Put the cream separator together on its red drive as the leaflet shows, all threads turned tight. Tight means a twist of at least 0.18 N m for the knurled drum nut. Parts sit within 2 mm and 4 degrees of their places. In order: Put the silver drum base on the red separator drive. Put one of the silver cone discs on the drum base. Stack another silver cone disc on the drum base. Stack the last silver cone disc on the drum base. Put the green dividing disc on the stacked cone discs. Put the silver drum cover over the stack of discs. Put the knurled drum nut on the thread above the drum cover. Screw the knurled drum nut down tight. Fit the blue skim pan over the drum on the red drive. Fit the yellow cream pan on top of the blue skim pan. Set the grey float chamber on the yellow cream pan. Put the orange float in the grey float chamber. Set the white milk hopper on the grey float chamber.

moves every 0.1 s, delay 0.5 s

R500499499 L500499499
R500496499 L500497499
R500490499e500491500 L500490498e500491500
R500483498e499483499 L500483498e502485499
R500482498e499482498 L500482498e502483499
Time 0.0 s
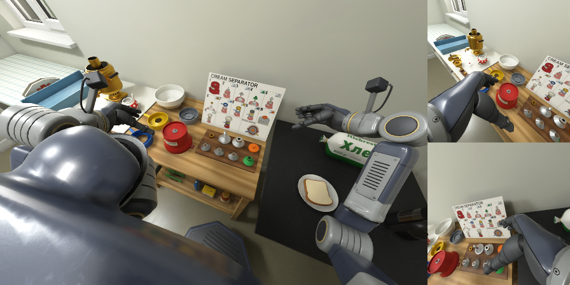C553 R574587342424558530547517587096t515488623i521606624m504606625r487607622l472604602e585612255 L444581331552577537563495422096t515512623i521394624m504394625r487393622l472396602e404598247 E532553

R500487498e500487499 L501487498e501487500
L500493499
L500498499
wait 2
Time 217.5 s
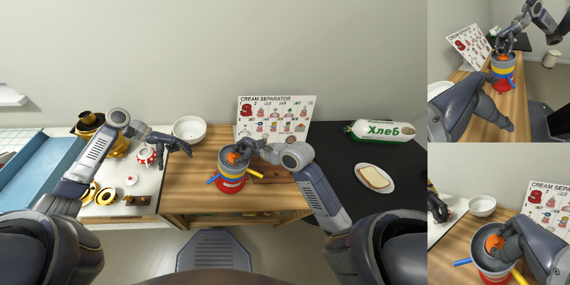C552 R523622329443582496492500600017t515525624i515570625m507544574r490541566l479539559e595621250 L464620321528582450413500451096t515512623i524394624m507394625r490460567l478461559e395603270 E500552

R500492498
hold
hold
hold
R500508499t500501500
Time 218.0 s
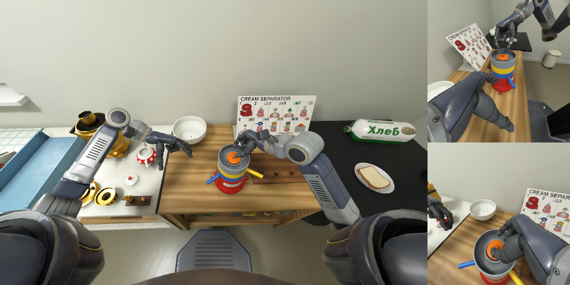C552 R523611329443582496492500600017t515524624i515570625m507544574r490541566l479539560e599616259 L464620321528582450413500451096t515512623i524394624m507394625r490460567l478461559e395603269 E500552

R500517499t501511498i501490498m500500499r500500499l500500499
R500521498t501503500i500497500m499500500r500500501l501500500
R500522498t501509498i501491498m500500499r500499500e492509481
R500519499t502520494i503481494m500500497r500500498l500500498
R501514499t500503500i500497500m500500501r499500500l499500500
R501508499t501509498i501492498m500500499r500501498l500500498
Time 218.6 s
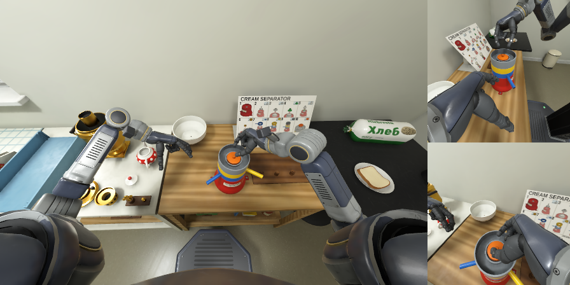C552 R523612329443582496492500600017t515525624i515569625m507544574r490541566l479539559e598617257 L464620321528582450413500451096t515512623i524394624m507394625r490460567l478461559e395603269 E500552

Rt498486503i498512503m500500502r500500502l500500502
R500505499t497484504i497514504l501500501
Rt496481504i497516504
Rt498499502i498509504
Rt500509500i500501500
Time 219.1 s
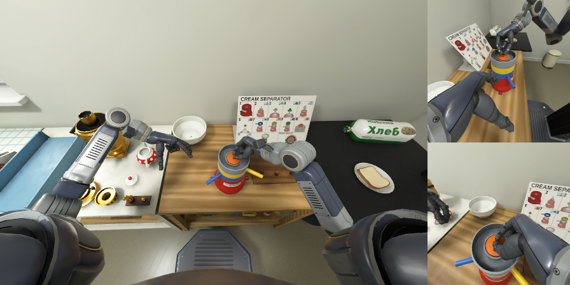C552 R523621329442582497493499600000t517540621i517555622m506544573r490540565l478539558e595621250 L464620321528582450413500451096t515512623i524394624m507394625r490460567l478461559e395603270 E500552

Rt500511499i500497499
Rt499511499
Rt499507499i500499500
hold
hold
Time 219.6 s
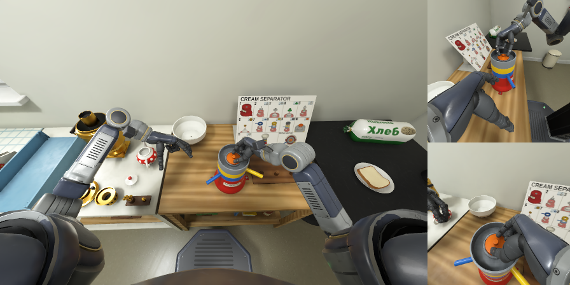C552 R523622329443582496492499600015t515525626i515567626m507544574r490540566l479539559e594621250 L464620321528582450413500451096t515512623i524394624m507394625r490460567l478461559e395603270 E500552

Rt499505498i501495499m500500499r500500499l500500499
Rm500500497r500500497l500500498
Rt499505498l500500497
Ri500496499m500500497r500500497
Rm500500497r500500497l500501498
